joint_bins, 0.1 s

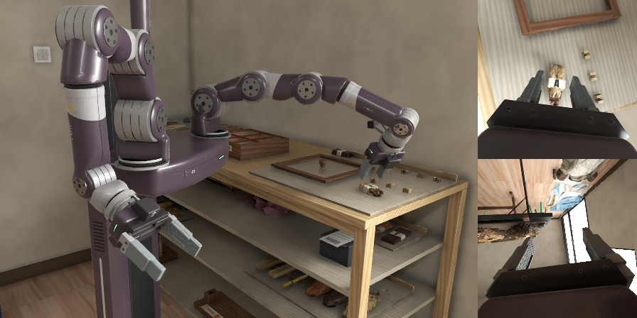R joints 79 16 49 119 -69 -62 -6, 295 -431 922, 86 -12 -50, 13 99 -2, 94. L joints 1 70 7 37 152 -89 132, 555 304 912, -35 46 -81, 79 61 0, 53. Torso joints 696. Base. Camera 651 -1016 1277, -37 90 -25, 92 38 1

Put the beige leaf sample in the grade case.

128 128 128 128 128 128 128 255 128 128 128 128 128 128 128 144 128 128 128 128
